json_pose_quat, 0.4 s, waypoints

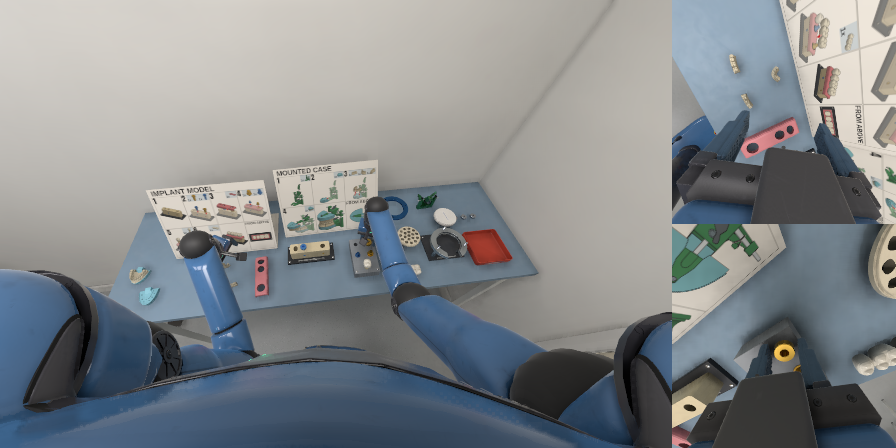R 572 -99 908, 0 0 -100, -21 -98 0, 39. L 416 407 1011, 30 17 -94, 93 -29 24, 94. Base. Camera 102 5 1717, 56 4 -83, 6 -100 0
{"right": {"position": [0.572, -0.099, 0.908], "rotation": [0.001, -0.995, 0.104, 0.000], "gripper": 0.039}, "left": {"position": [0.416, 0.407, 1.011], "rotation": [0.024, 0.783, 0.597, 0.171], "gripper": 0.094}, "base": [0.000, 0.000, 0.000]}

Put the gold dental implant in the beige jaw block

{"right": {"position": [0.572, -0.099, 0.906], "rotation": [0.001, -0.994, 0.106, -0.002], "gripper": 0.000}}
